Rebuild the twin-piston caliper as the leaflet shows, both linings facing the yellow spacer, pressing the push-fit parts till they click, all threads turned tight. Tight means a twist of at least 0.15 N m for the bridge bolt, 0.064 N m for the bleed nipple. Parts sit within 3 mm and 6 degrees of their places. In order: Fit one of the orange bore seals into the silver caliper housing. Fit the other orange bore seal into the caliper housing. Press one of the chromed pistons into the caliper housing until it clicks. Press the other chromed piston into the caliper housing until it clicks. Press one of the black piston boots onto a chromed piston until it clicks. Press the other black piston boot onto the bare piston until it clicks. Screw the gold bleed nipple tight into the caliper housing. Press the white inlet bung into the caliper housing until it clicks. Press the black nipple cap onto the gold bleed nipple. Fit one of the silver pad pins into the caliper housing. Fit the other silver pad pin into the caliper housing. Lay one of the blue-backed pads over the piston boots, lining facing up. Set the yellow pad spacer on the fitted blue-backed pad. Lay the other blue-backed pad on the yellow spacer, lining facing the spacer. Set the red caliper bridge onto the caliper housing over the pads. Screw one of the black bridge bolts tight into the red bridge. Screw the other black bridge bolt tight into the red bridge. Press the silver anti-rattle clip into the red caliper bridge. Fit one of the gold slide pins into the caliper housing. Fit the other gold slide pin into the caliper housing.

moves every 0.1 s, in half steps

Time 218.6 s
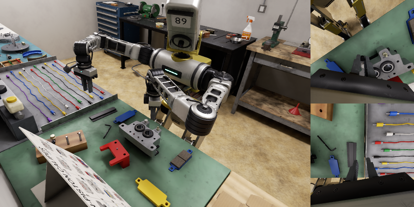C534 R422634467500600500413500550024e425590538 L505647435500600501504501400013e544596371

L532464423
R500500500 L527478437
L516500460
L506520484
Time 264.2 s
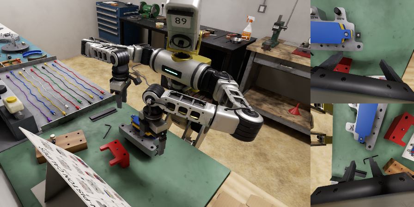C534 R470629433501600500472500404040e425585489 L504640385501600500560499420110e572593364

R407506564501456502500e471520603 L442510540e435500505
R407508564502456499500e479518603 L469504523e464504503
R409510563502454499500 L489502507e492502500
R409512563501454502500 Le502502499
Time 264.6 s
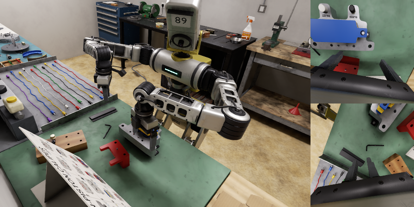C534 R448631449501600500509500400028e420590511 L497641391500600500560500420110e563593365

R407510564501456502500
R407508564500456500500 L500498500
R411508561500456500500
R421508554501460502500
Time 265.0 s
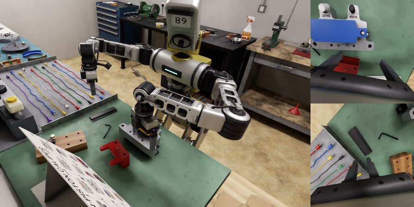C534 R431633461501600499536499407028e422595531 L497641391500600500560500420110e563593365

R439508543501468502500
R465504524501482502500
hold
hold
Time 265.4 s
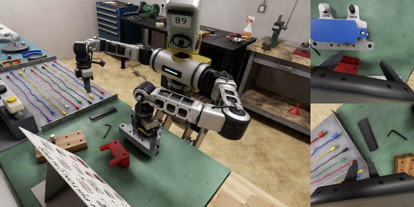C534 R422634467500600500550500413028e424596537 L497641391500600500559500420110e563593365

hold
hold
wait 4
B504500500
B517500500
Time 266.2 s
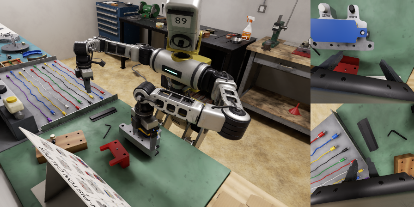C534 R422634467500600500550500413028e423596536 L496641391500600500559500420110e563593364

R499500498 B531500500
B538500500
B534500500
B519500500
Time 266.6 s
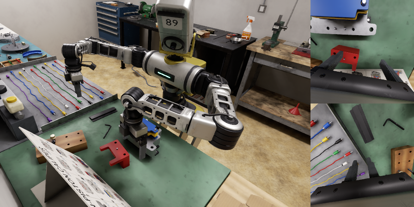C534 R413634457500600500550500413028e414596526 L488642381500600500560500420110e554593354

hold
R503498503500500500500
hold
hold
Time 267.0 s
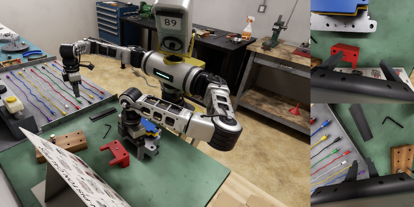C534 R412634455500600500550500413028e413596525 L486641380500600500559500420110e553593353

hold
hold
L475498517
L451498534
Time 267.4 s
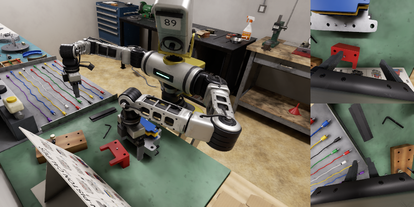C534 R412634455500600500550500413028e413596525 L484641381500600500559500420110e551593354

L439502545
L443510542
L463522526
L484530510
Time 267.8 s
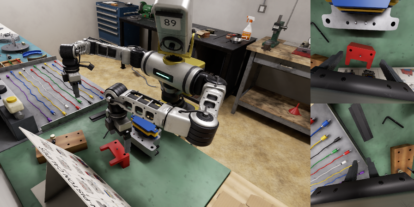C534 R412634455500600500550500413028e413596525 L474642388501600500559499420110e538594357

L497522503
L500508500
hold
hold
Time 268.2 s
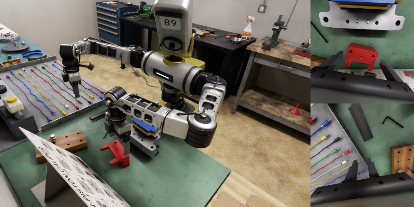C534 R412634455500600500550500413028e413596525 L473646389500600500559500420110e537595357

L498512499
L498524499
L498530499
L500532500
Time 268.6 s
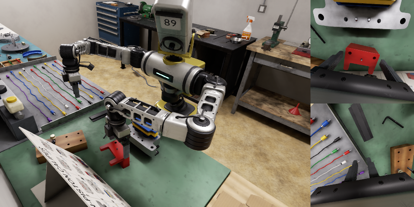C534 R412634455500600500550500413028e413596525 L472650389500600500559500420110e537597357

L500532500
L500530500e498508501
L500524500
L500516500
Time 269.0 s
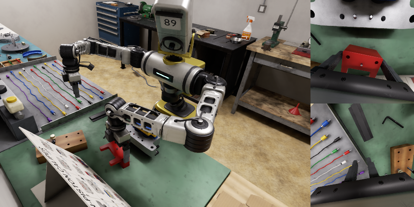C534 R412634455500600500550500413028e413596525 L472657389500600500559500420110e537600357

L500508500
hold
hold
L500500500500500500482
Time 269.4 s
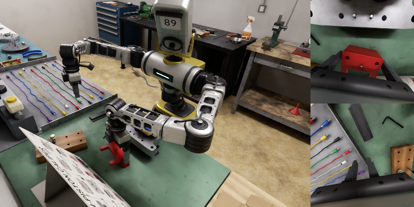C534 R412634455500600500550500413028e413596525 L472658389500600500560500420110e537600357

hold
hold
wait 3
L500478500
L500456500
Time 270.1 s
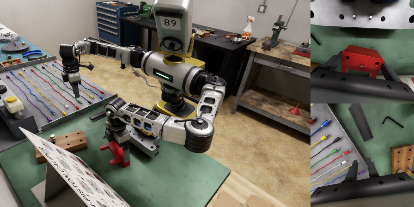C534 R412634455500600500550500413028e413596525 L472655389501600500560500420104e537600357

L498440501
L501438502
L502444499
L507454494
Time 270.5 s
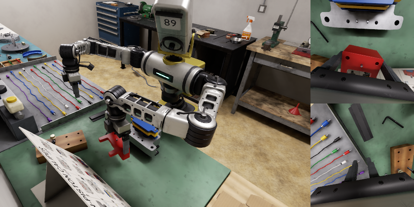C534 R412634455500600500550500413028e413596525 L473644389500600500559500420104e537594358

L528468480
L544478470500502500500
L519482487500518500500
L479482514500536500500e477490508
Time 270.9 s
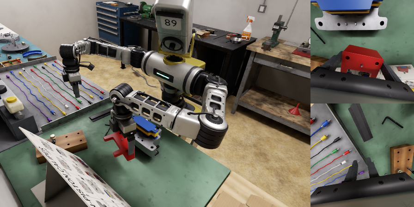C534 R412633455500600500550500413028e413596525 L478640385500600500552500415104e544593355

L449482534500554500500e447488520
L440484541500564500500e437490527
L441486544500568500500e436494531
L441486544500568500500e437492535
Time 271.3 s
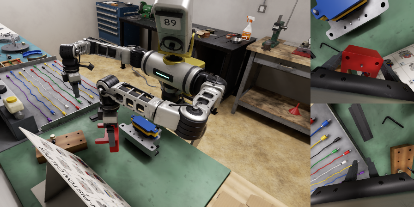C534 R412634455500600500550500413028e413596525 L467637393501600500514500401104e531591361

L445488543500568500500e443494536
L451488542501568502500e448492537
L459488540501568502500
L465486540500568500500
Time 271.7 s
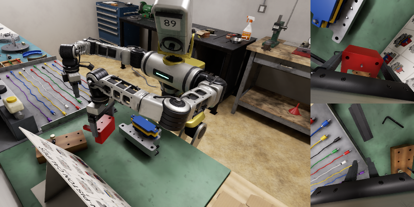C534 R412634455500600500550500413028e413596525 L455636403501600500458500409104e519590369

L475486538500568500500
L487486537501568502500
L504486530501568502500
L519488524500568500500e500494500
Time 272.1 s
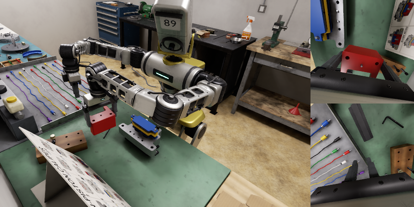C534 R412634455500600500550500413028e413596525 L454633410500600500419500442104e514590373

L534488518500568500500e513494488
L544488511500568500500e524498479
L552490503500568500500e532500473
L560492499500566500500
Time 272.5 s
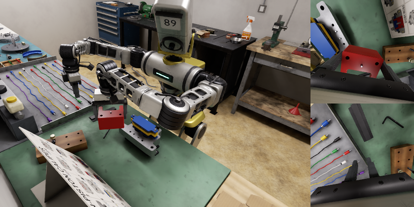C534 R412634455500600500550500413028e413596525 L463632412500600500401500489104e519590369

L565492497500566500500
L569492494499568498500e546494469
L570494490501568498500e554480469
L572496489502568499500e558492468
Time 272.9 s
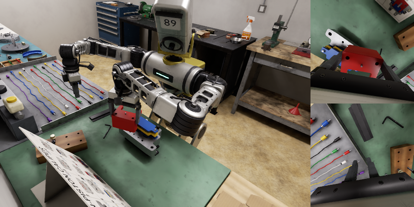C534 R412634455500600500550500413028e413596525 L478631410500600500408500538104e529589362

L569498488500564500500e553508472
L563502490500556500500e548510477
L542512493499536498500
L520522497499516498500
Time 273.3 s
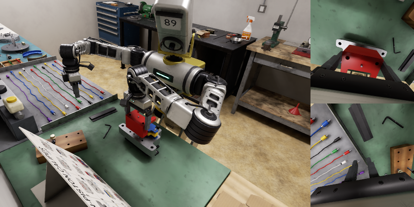C534 R412634455500600500550500413028e413596525 L489633408500600500425500567104e539591357

L504516499
hold
L500496500500500500500
hold
L498498501
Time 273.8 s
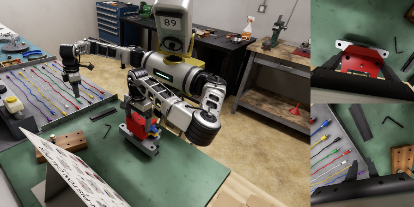C534 R412634455500600500550500413028e413596525 L490636408500600500427500568104e539593357

L498506501
L496514499
L498510499
hold
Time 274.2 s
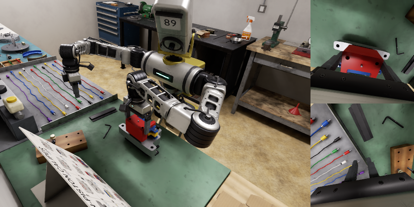C534 R412634455500600500550500413028e413596525 L489638408501600500427500568104e539594357

L500500500
L500504500
L500506500
L500504500
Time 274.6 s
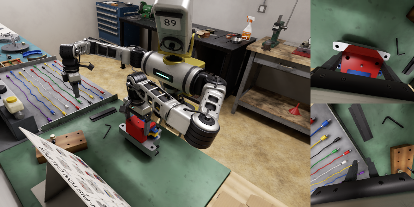C534 R412634455500600500550500413028e413596525 L489640408500600500427500568104e539595357

L501504502
L501504502
L500502500
hold
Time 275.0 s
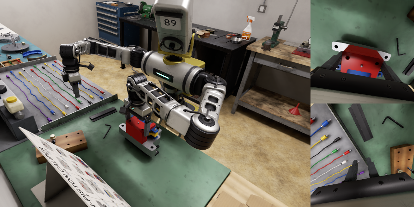C534 R412634455500600500550500413028e413596525 L489641408500600500427500568104e539596357

hold
L500502500499500498510
hold
hold
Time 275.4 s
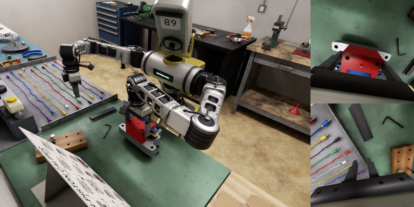C534 R412634455500600500550500413028e413596525 L489641408501600500427500568110e539596357

hold
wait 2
R498500469 L500470500
R496500437 L502442499
R495500410 L509432487e516456498
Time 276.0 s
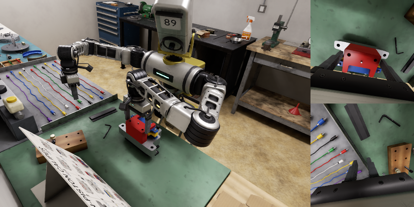C534 R411634449500600500550500413028e411596519 L489635408501600500427501568110e539593357

R494500398 L520438474e538446494
R492498392 L539452452e567458487
R492500390 L557470433
R494500390 L568488420
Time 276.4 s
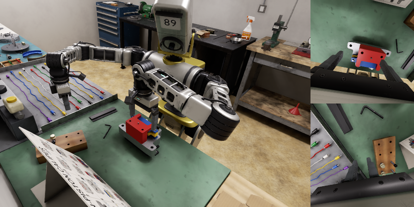C534 R409634426500600501550500413028e409594496 L497625398501600500427500568110e552585354

R494502390 L569502416500500500500
R492506390 L569510416
R492510392 L569512418
R492520401 L569516418
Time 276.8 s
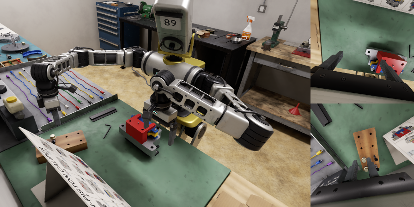C534 R408635403500600501550500413028e415593473 L512626380500600500427500568110e575591353

R493528417 L567518416e603516521
R494538448 L567520418
R496540476 L564520421
R497528495 L554524436
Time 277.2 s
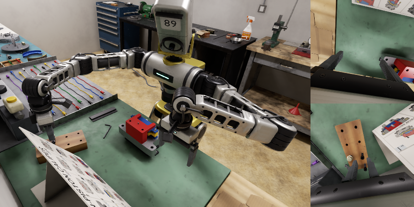C534 R407642391500600501550500413028e421596461 L526630363500600500427500568110e595595358

L540524454
L521516476
hold
hold
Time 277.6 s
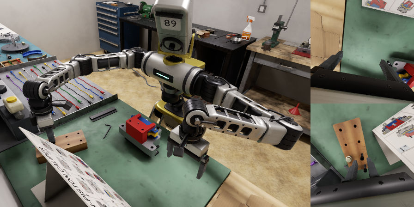C534 R407644391500600500550500413028e421597461 L532634356500600500427500568110e601597361

hold
hold
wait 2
R501500502
hold
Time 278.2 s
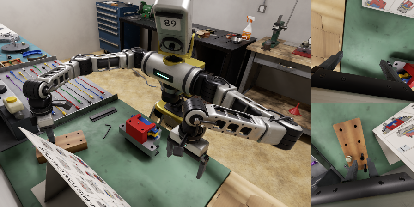C534 R407644391500600500550500413028e421597461 L531634356501600500427500568110e601597361

hold
L499500498
hold
R500506500 L500500500
R502518499
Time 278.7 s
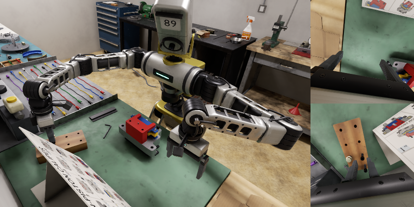C534 R407644391500600500550500413028e421597461 L531634356501600500427500568110e601597361

R502524499
R502520499
R500516500
R500514500
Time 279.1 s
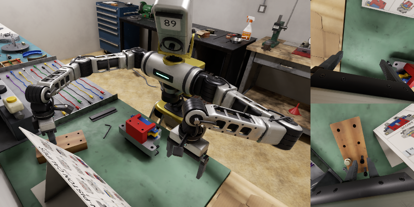C534 R408648391500600500550500413028e421599461 L531634356501600500427500568110e601597361

R500510500
R500504500
hold
R500500500500500500479
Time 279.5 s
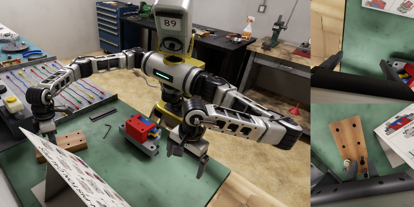C534 R407650391500600500550500413028e421600462 L531634356501600500427500568110e601597361

hold
hold
hold
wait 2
R500472500
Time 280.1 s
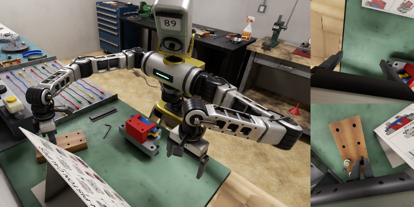C534 R407650391500600500550500413012e421600462 L531634356501600500427500568110e601597361

R500440500500498500500
R504414499500492500500
R511404501500484500500
R526402504500476500500
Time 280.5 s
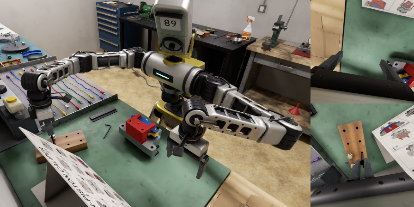C534 R408633391500600500555500416012e422592461 L531634356501600500427500568110e601597361

R543408505500468500500
R566426507500460500500e505452503
R583444509502456499500e505454511
R594462510502454499500e505458513
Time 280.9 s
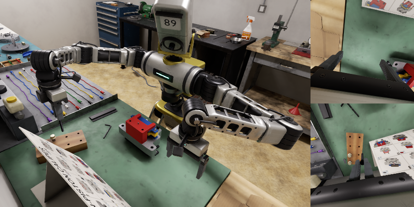C534 R421617392499600500576500435012e423582462 L531634356501600500427500568110e601596361

R600474511502452499500e508468506
R603480512500450500500e511468501
R604480512499450498500e514468498
R603478512499452498500e518474489
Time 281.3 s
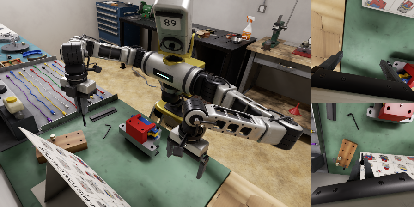C534 R443612395499600500594501466012e425574462 L531634356501600500427500568110e601597361

R602478510502452499500e524480479
R602480510502450499500
R602480510500450500500
R603480512500450500500
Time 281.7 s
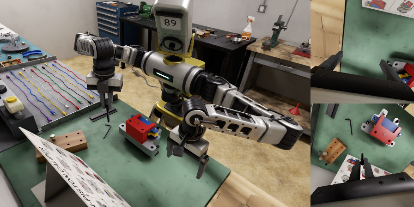C534 R463608397499600500600501498012e431571457 L531634356501600500427500568110e601596361

R603480512500452500500
R600488511500452500500
R596500512499454498500
R579520508499460498500
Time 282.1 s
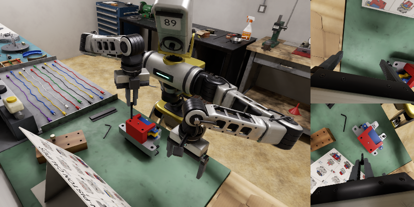C534 R487605400499600500593501538012e439569450 L531634356501600500427500568110e601596361

R555540506500468500500
R530554503500480500500
R513556501502490499500e496522493
R502536501
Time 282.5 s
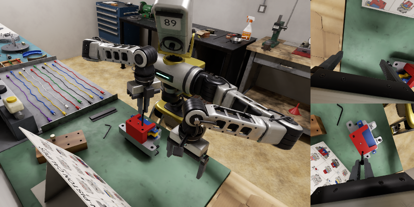C534 R495615400499600500585501553012e441573446 L531634356501600500427500568110e601597361

R500512500499498498500
hold
R500500500500500500500
hold
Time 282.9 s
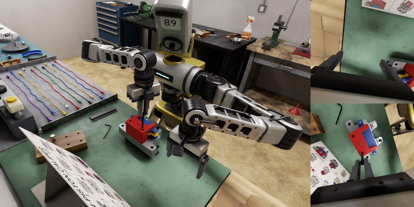C534 R495617400500600500584500554012e441574446 L531634356501600500427500568110e601597361

R500506500
R500510500
R500512500
R500510500
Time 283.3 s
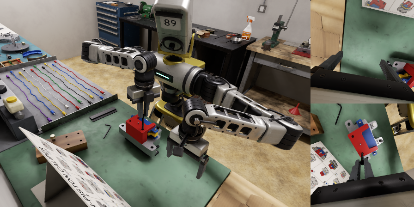C534 R495619400499600500585501553012e441575446 L531634356501600500427500568110e601597361

R500510500
R500510500
hold
hold
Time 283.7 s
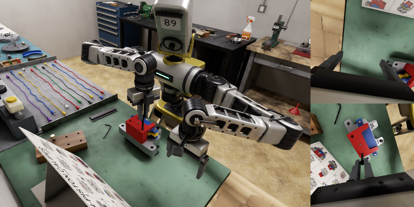C534 R495620400499600500585501553012e440575446 L531634356501600500427500568110e601597361

hold
R500516500
R500534500
R500540500
